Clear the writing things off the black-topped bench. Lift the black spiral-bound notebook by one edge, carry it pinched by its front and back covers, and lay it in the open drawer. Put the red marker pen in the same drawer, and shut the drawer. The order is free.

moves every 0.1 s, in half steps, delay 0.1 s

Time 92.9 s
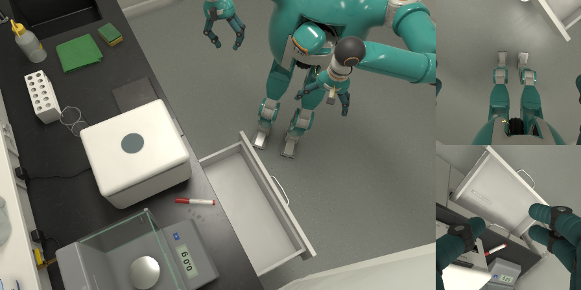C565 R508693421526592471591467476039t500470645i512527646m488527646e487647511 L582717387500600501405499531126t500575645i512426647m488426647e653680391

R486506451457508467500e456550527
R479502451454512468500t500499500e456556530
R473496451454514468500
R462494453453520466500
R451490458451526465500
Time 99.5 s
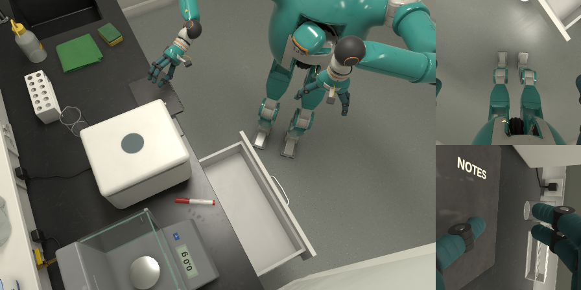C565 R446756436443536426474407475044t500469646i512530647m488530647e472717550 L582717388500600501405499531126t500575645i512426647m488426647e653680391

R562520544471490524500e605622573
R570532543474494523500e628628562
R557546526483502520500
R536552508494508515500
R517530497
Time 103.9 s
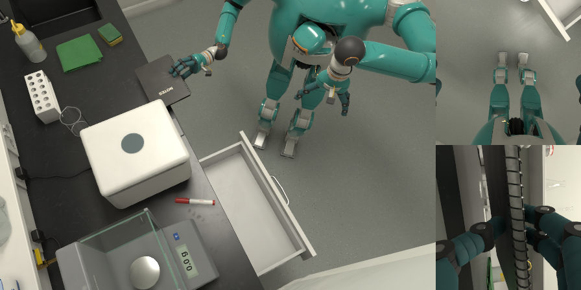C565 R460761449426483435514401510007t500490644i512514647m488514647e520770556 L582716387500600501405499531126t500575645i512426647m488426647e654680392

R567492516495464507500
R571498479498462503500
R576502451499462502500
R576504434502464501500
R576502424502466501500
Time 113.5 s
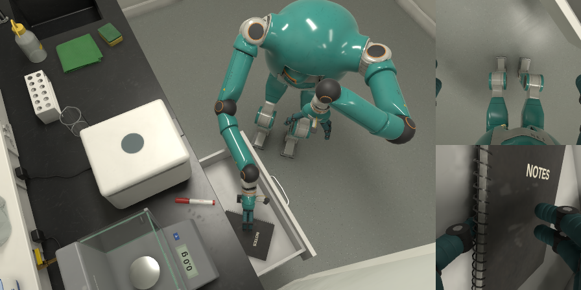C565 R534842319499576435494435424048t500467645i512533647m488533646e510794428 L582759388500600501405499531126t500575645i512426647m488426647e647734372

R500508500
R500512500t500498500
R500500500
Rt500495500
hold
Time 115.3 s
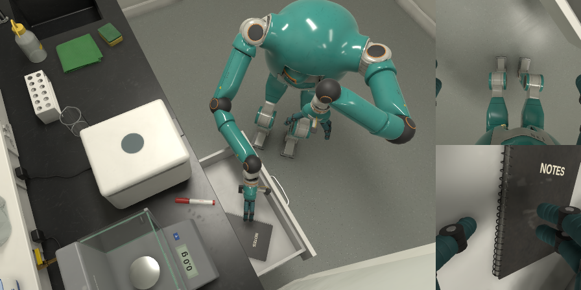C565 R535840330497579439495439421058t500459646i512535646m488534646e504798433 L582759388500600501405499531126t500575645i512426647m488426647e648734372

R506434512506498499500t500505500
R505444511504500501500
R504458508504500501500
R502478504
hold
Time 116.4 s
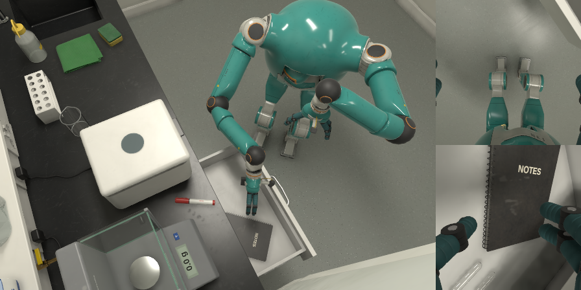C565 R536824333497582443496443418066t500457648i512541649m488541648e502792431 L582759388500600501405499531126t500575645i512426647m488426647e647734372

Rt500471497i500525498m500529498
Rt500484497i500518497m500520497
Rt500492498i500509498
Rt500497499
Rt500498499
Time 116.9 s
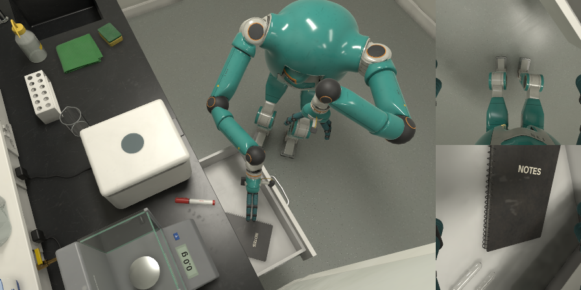C565 R536824333497582443496443418126t500426646i512573647m488573647e502792431 L582759388500600501405499531126t500575645i512426647m488426647e647734372

R500488500500500503500t500508500i500492500m500492500
R499466502504498505500t500512500i500488500m500488500
R493438500506494509500t500511500i500489500
R482418497508492513500t500509499i500490499m500490499e489442470
R469408495510492517500t500507499i500489499m500490499
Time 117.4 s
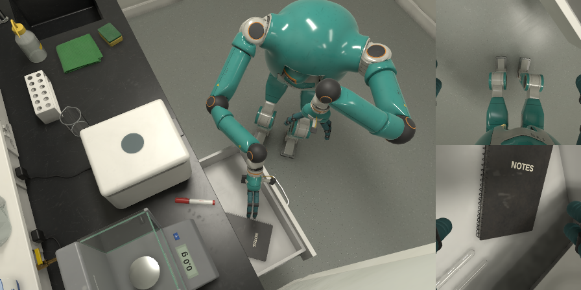C565 R535814334495583445501445416108t500437646i512562647m488562647e501788428 L582759388500600501405499531126t500575645i512426647m488426647e647734372

R462404495510492517500t500506500i500489500m500489500
R459402493510492517500t500506500i500488500m500488500
R459402493510494517500t500507500i500487495m500488497
R459404493510494517500t500508500i500488492m500488494
R457404491510492517500t500508500i500487485m500487487
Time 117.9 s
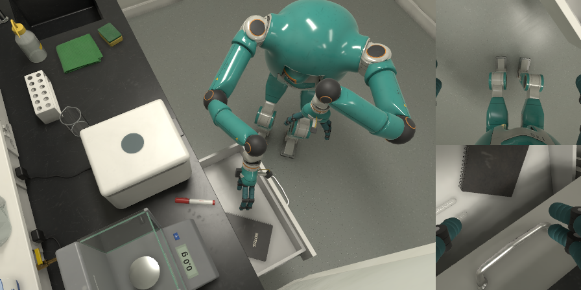C565 R524789332484587452515454412080t500447646i512543644m488544645e499769421 L582759388500600501405499531126t500575645i512426647m488426647e647734372

R454406492510492517500t500508498i500488488m500488487
R451408490510492517500t500509494i500491492m500489490
R442416485512492518500t500509491i500497497m500497495
R431428483512492518500t500511487i500498499m500498498
R420446478509492519500t500511489m500499500
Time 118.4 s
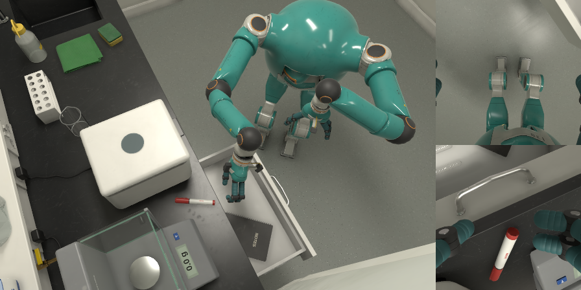C565 R509764329474588460528468410051t500461639i512529631m488529631e502748416 L582759388500600501405499531126t500575645i512426647m488426647e647734372

R412468472509492519500t500509495m500498500
R416488472507492517500t500502504i500494499m500494499
R433498477505494513500t500496503i500499500m500499500
R457502484503496510500t500499497
R483502493t500502495
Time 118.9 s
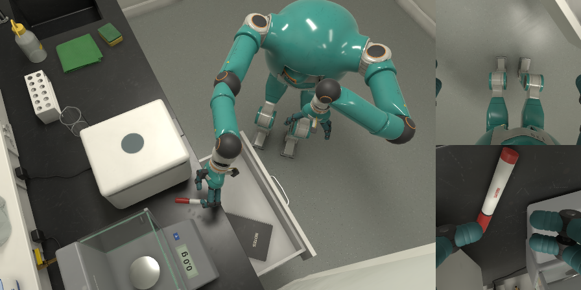C565 R489758323464587465538480410041t500467634i512526630m488526630e510734414 L582759388500600501405499531126t500575645i512426647m488426647e647734372

hold
Rt500502499
R500500500t500502500
R499508502500502500500t500503500i500499500m500499500
R497522500501506498500t500504499i500497499m500497499
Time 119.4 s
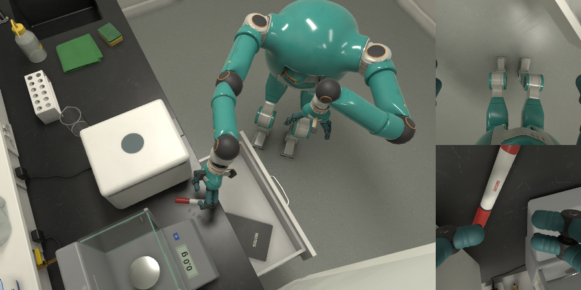C565 R488758322463586465539480410039t500471630i512527630m488527631e511733413 L582759388500600501405499531126t500575645i512426647m488426647e647734372

R496536499504510498500t500501500i500499500m500499500
R497544500505514496500
R499544502504514498500
R497538500504510498500
R497526500503506500500
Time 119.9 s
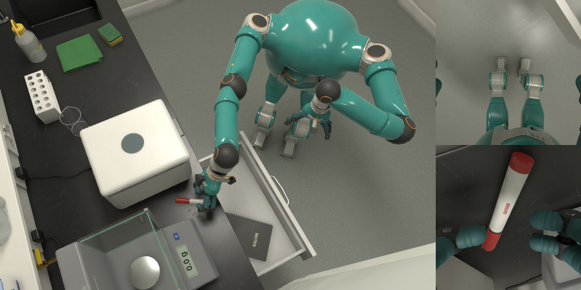C565 R487769323462588472529482406036t500473630i512526630m488526631e515735412 L582759388500600501405499531126t500575645i512426647m488426647e647734372

R500508500500504500500
hold
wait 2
R500502500
R498508499
R497512498
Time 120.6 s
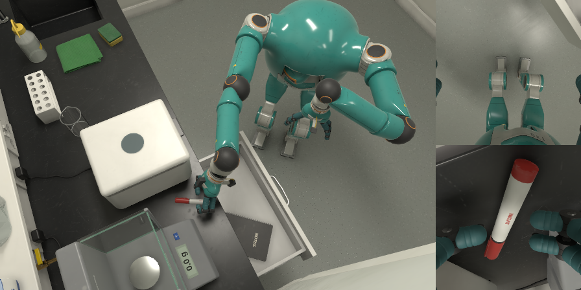C565 R487771323461588473527483405036t500473630i512526630m488526631e517735411 L582759388500600501405499531126t500575645i512426647m488426647e647734372

R498512499
R498510499
R497512498
R500510497
R500500500
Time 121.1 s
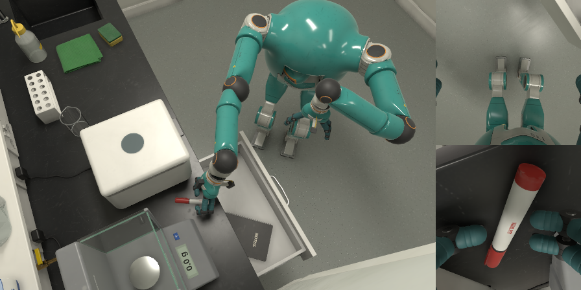C565 R486774322461588473527483405036t500473629i512526630m488526631e518736411 L582759388500600501405499531126t500575645i512426647m488426647e647734372

R500500500
hold
hold
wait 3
R500502500
R500504500t500503500i500496500m500496500
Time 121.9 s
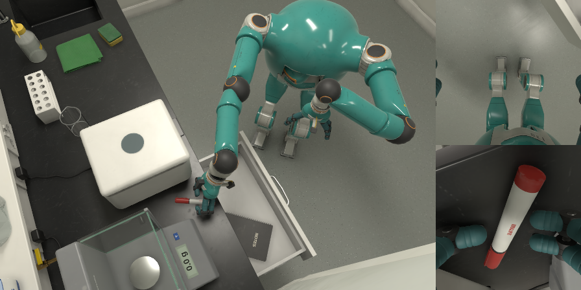C565 R486774322461588473527483405036t500473629i512526630m488526631e518736411 L582759388500600501405499531126t500575645i512426647m488426647e647734372

Rt500504500i500495500m500495500
R500504500m500495500
Rt500503500i500495500m500495500
Rt500503500i500495500m500495500
Rm500495500
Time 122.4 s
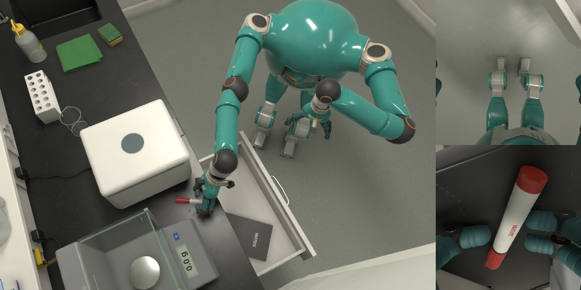C565 R486774322461588473527483405027t500476629i512521630m488521631e517737411 L582759388500600501405499531126t500575645i512426647m488426647e647734372

Rt500503500i500495500m500495500
Rt500503500i500495500m500495500
Rt500504500m500495500
Rt500504500i500495500m500495500
Rt500499500i500501500m500495500
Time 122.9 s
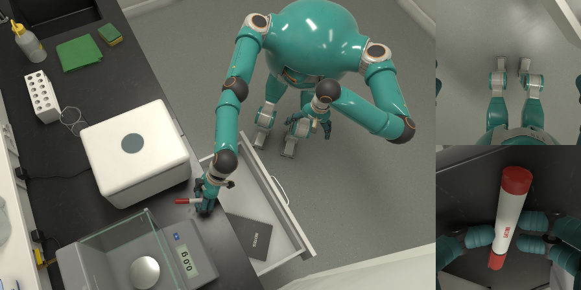C565 R486775322461588473527483405017t500480629i512515630m488514631e517737411 L582759388500600501405499531126t500575645i512426647m488426647e647734372

Ri500501500m500495500
Rt500498500m500495500
Rt500501501i500499500m500500499
Rt500504499i500497499m500499499
Rt500507498i500495498m500497498
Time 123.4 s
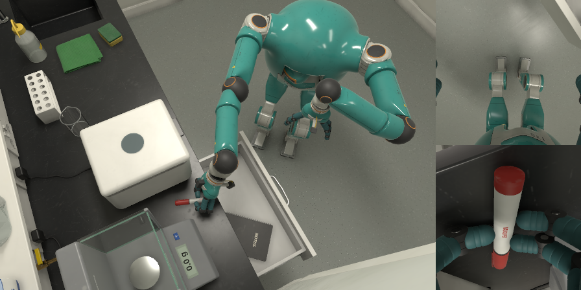C565 R486775322461588473527483405014t500480629i512515631m488508631e517737411 L582759388500600501405499531126t500575645i512426647m488426647e647734372

Rt500507497i500495498m500495497
Rt500506498i500496498
Ri500497499
hold
hold
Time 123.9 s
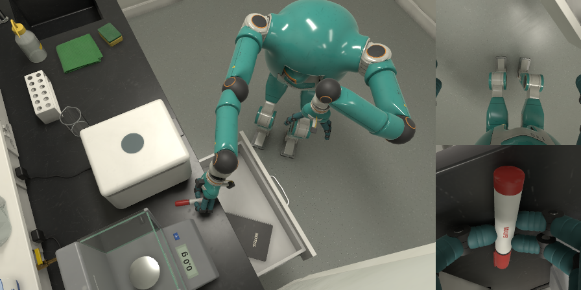C565 R486775322461588473527483405012t500482629i512513630m488510631e517737411 L582759388500600501405499531126t500575645i512426647m488426647e647734372

R502490501
R503480502
R506468502
R508462506
R511458505
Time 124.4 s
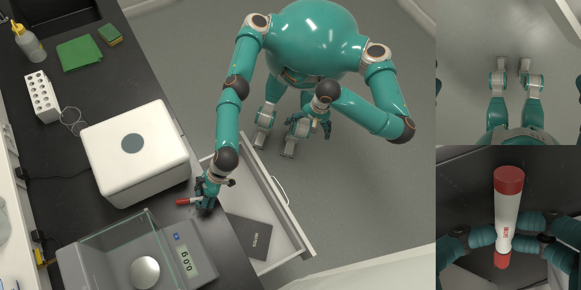C565 R487770323461588473526483405012t500482629i512513630m488510631e517735411 L582759388500600501405499531126t500575645i512426647m488426647e647734372

R505462506
R505474503
R502492501
hold
R500500500
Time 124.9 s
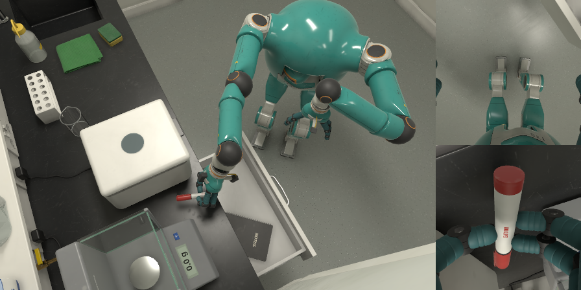C565 R488763324461588473527483405012t500482629i512513630m488510631e519730411 L582759388500600501405499531126t500575645i512426647m488426647e647734372

hold
hold
R517496510501504498500
R538492522503508500500
R555496539504514498500
R568500553504518498500t500506497m500494497
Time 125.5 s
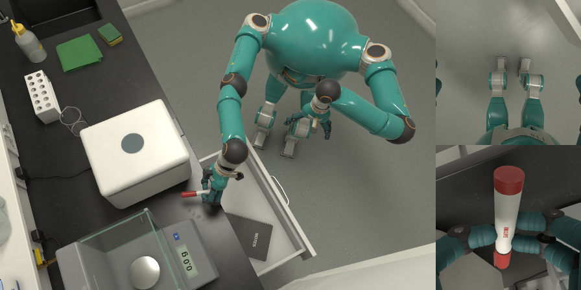C565 R494762327460588476522483404012t500482629i512513630m488510631e515734412 L582759388500600501405499531126t500575645i512426647m488426647e647734372

R569510559504520498500i500496499
R566516559504520498500t500507496i500496498m500493496e475526507
R563532560505522496500e470502511
R556554562505526496500e465492514
R543576557505528496500e468498514
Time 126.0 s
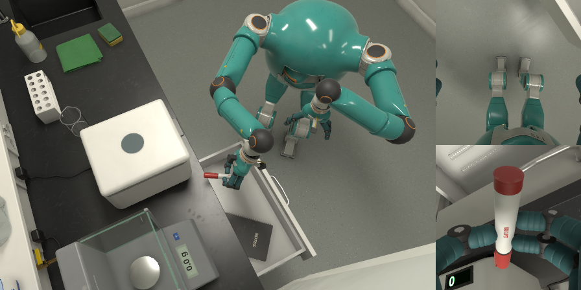C565 R511767343458589485503485401012t500482629i512513630m488510631e506742414 L582759388499600501405499531126t500575645i512426647m488426647e647734372

R528592547506526495500e475506511
R514600535506524495500e481512509
R505604523505524496500e487512508
R500608517505522496500t500506497i500497499e497516500
R499606512503520495500m500494497e501532498
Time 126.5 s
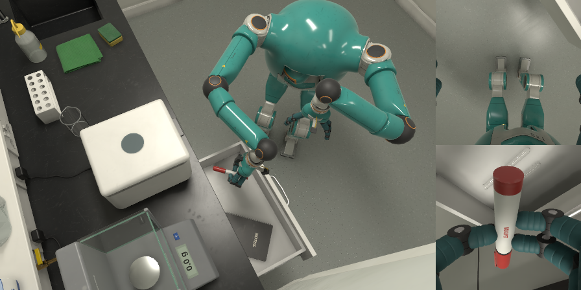C565 R516794354458591498481489403012t500482629i512513630m488510631e500743417 L582759388500600501405499531126t500575645i512426647m488426647e647734372

R500606510502520497500e507548497
R500610510504520498500e512558496
R504606505501518498500t500505497i500498499
R508606506501518498500
R509600504503518500500
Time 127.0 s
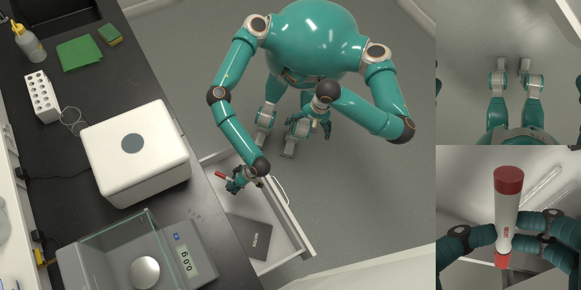C565 R517823357460591508463492407012t500482629i512513631m488510631e502756416 L582759387500600501405499531126t500575645i512426647m488426647e647734372

R509596504503518500500
R508580503501514498500
R504558501501510498500
R503534500500506500500
hold
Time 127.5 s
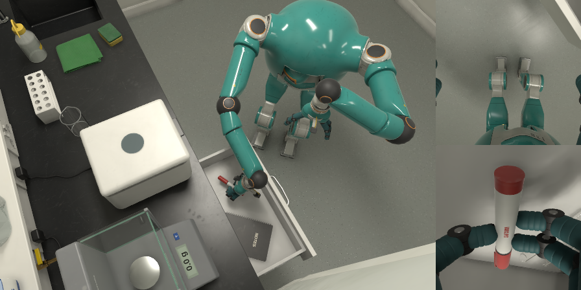C565 R519844358463591516451495413012t500482629i512513631m488510631e512770415 L582759388500600501405499531126t500575645i512426647m488426647e647734372

R500502500
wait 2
R500502500
R500508500
R500512500
R500512500
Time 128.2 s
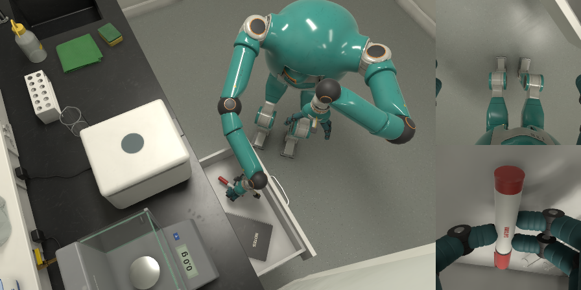C565 R519845358463591515450494413012t500482629i512513631m488510631e513771415 L582759388500600501405499531126t500575645i512426647m488426647e647734372

R500510500
R498510499
R498512499
R500512500
R502512501
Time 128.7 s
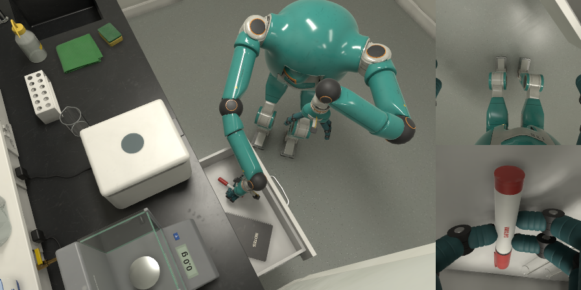C565 R519849358463591515451495413012t500482629i512513631m488510631e515773415 L582759388500600501405499531126t500575645i512426647m488426647e647734372

R502512501
R500500500
hold
hold
hold
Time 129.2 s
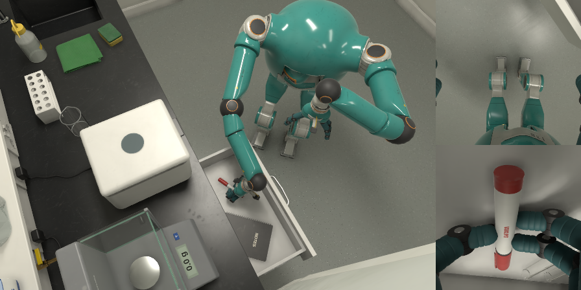C565 R519850358463591515451494413012t500482629i512513631m488510631e515773415 L582759388500600501405499531126t500575645i512426647m488426647e647734372

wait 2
Ri500497499
Rt500503499i500499500m500497498
Rt500499500i500501500m500501500
Rt500498500i500502500m500502500
Rt500497500i500503500m500503500
Rt500496500i500504500m500504500
Rt500492501i500509500m500513500
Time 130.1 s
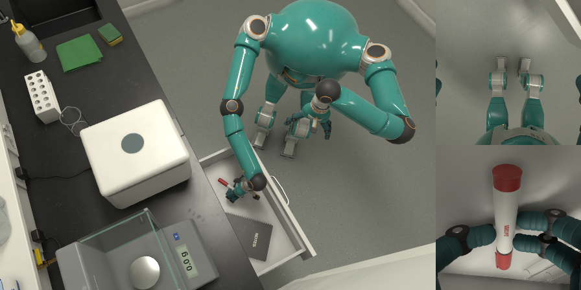C565 R519850358463591515451494413016t500481629i512515631m488511631e515773415 L582759388500600501405499531126t500575645i512426647m488426647e647734372

Rt500495500
hold
Rm500504499
hold
hold
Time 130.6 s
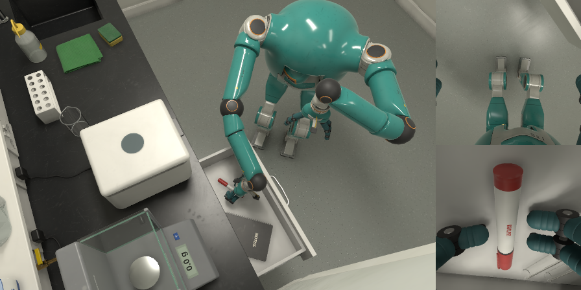C565 R519850358463591515451494413032t500474629i512524631m488524630e515773415 L582759388500600501405499531126t500575645i512426647m488426647e647734372

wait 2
R506478499 L491514509499494502500e503494500
R510454500e492488497 L484530516499486504500e509488501
R507430505e468466500 L481548516500478507500e518488503
R497418518e449454503 L482566514499472509500e525488503
R487410532e434452514 L487582511499468512500e527502500
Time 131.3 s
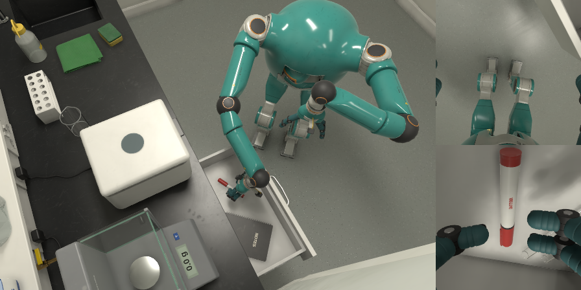C565 R520839358462591515451494413032t500474629i512524631m488524630e512770415 L579767390496600501402496519126t500575645i512426647m488426647e649732373

R479406544501500498500t500497500i500504500m500504500e427454524 L494590508499466512500e527526497
R472412549t500491503i500512505m500512505e429446528 L499598504499464512500e523546495
R471412551t500487510i500516514m500516514e436424528 L500600503499464512500
R469410554t500476516i500520514m500520514e445404529 L500600503498464513500
R469412554t500473512i500526510m500526510e449408537 L502602501498464513500
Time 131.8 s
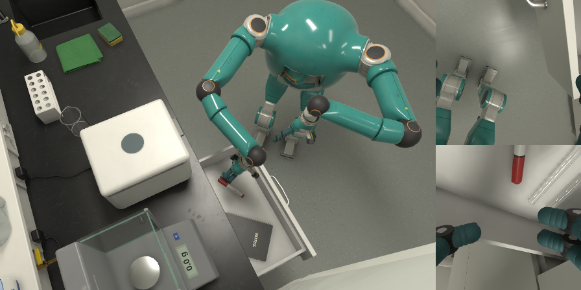C565 R514814371463592515451494413056t500464636i512537640m488537640e493754421 L577793392486599496402486487126t500575645i512426647m488426647e656740372

R469412554t500471506i500529504m500529504e458412539 L502602501499464512500
R470414552t500478502i500523502m500523502e464416543 L502602501497466510500
R470412552t500486501m500513501e467416550 L502600501499472509500
R469412554i500508500m500508500e471420555 L500598500498480506500
R469416554t500497500e472434556 L495586497
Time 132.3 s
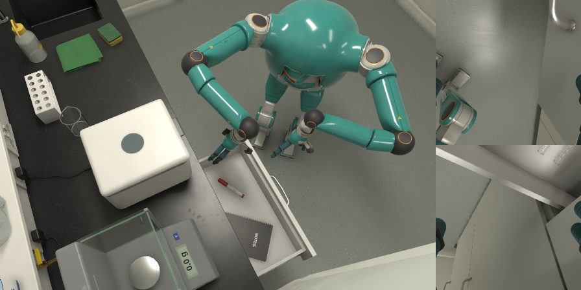C565 R505791385462592515451494413125t500429646i512570647m488571647e481730433 L577820392479597490412477458126t500575645i512426647m488426647e660757373

R470422550t500497499e478442555 L489570495499498502500
R477436540t500497499e484454547 L477546488
R484454530 L467526484498500503500
R490476515 L459512478
L456506476499500504500
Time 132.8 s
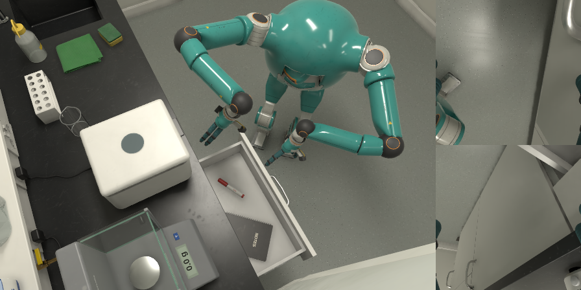C565 R499773396463591515451494413126t500425645i512574647m488574647e475716446 L571834389477597488414474456126t500575645i512426647m488426647e656767374

L450502474497500508500
L442502471494500508500
L430506465493500510500t500507497
L423508460494500513500t500509497
L421508459494500513500t500511496
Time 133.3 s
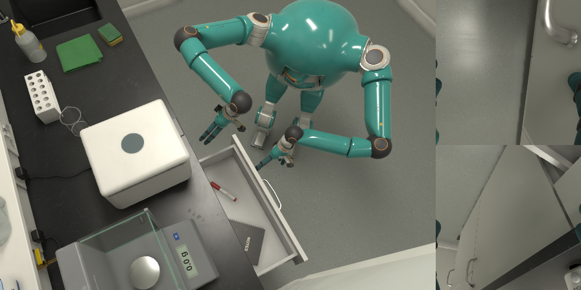C565 R498773396462591516451495413126t500425645i512574647m488574647e475716447 L556835382471594485416467457126t500569648i512426647m488426647e647770375

L421506459494502513500t500511496
R500500500 L420504460494502513500t500511495
L420504460494500513500t500511495
L420504460494500513500
L422504462492500514500t500509496
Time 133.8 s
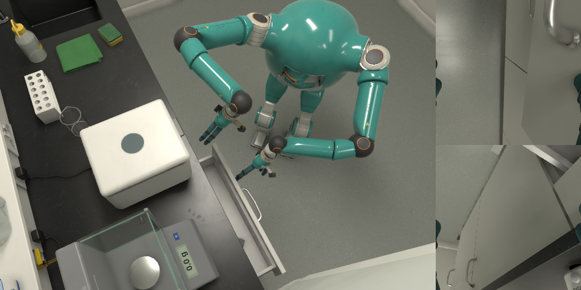C565 R498773396462591516450495413126t500425645i512574647m488574647e475716447 L535838371461590481420456459126t500574646i512426647m488426647e633774377

L422506462492500514500t500509496
L423506460494500513500
L423506460492500511500
L426506462492500511500t500506497
L434506468495500511500
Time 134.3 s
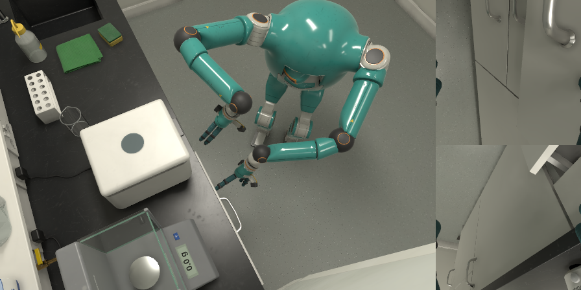C565 R498773396462591516451495413126t500425645i512574647m488574647e475716447 L514839360451583475425445462126t500578644i512426647m488426647e617776383

L444506472496500509500t500503498
L456504479495500507500
L466502483t500501499
L472502485499500502500
L478502487499500502500t500499501
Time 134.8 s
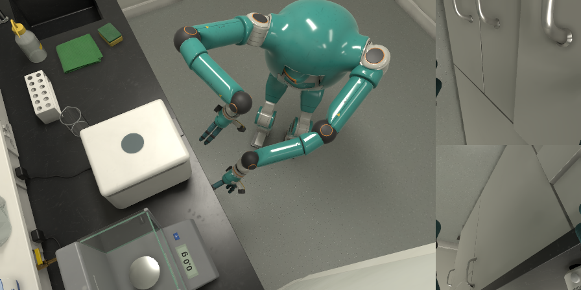C565 R498773396462591516451495413126t500425645i512574647m488574647e475716447 L501840354446579473429439464126t500580643i512426647m488426647e603777392

L487502494t500496502
Lt500496502
hold
hold
hold
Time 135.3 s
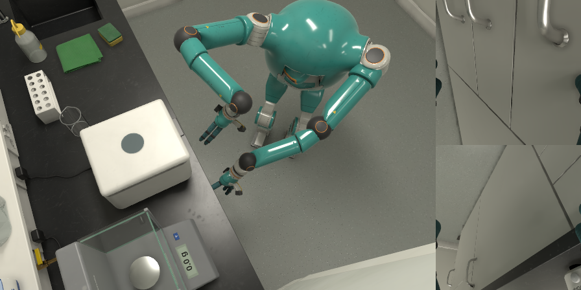C565 R499773396462591516451495413126t500425645i512574647m488574647e475716447 L498840352444578472430438465126t500574646i512426647m488426647e598776396

hold
hold
hold
L520496510t500501500
L541492522
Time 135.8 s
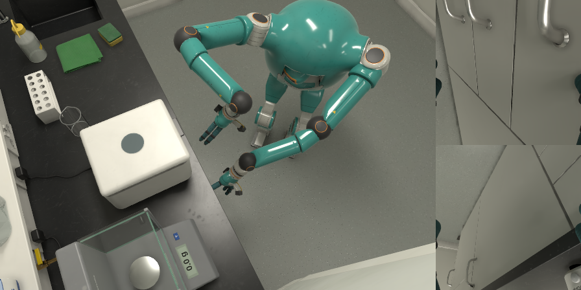C565 R498773396463591516451495413126t500425645i512574647m488574647e475716447 L499840353444578472430438465126t500574646i512426647m488426647e598776396

L562488530
L574484538e595496442
L581480541e598494449
L585480543e594496461
L574482538502500501500e577496474
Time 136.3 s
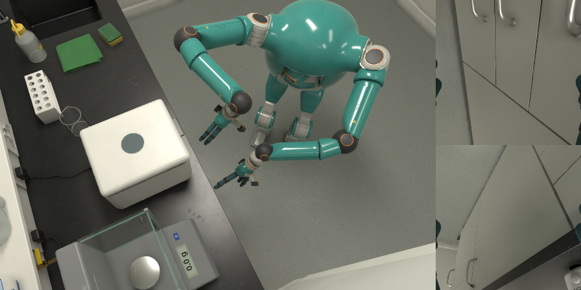C565 R498773396463591516450495413126t500425645i512574647m488574647e475716447 L517836362445579472430438465126t500575646i512426647m488426647e620776382

L557486531
L533492519
L513498506
L503500500501500498500
hold
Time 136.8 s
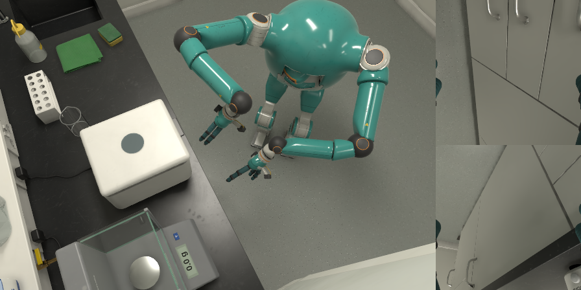C565 R498773396463591516450495413126t500425645i512574647m488574647e475716447 L527833367445578472430438465126t500575646i512426647m488426647e634776378

hold
hold
hold
hold
hold
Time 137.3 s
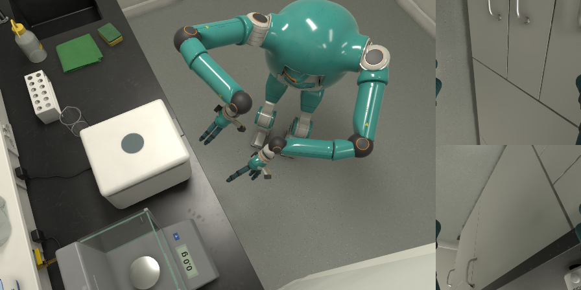C565 R498773396462591516451495413126t500425645i512574647m488574647e475716447 L528833367445579472430438464126t500575646i512426647m488426647e633776378

hold
hold
hold
hold
hold
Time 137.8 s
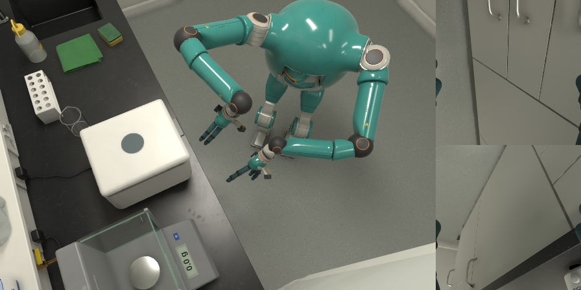C565 R498773396462591516451495413126t500425645i512574647m488574647e475716447 L528833367445579472430438464126t500575646i512426647m488426647e633775378

done
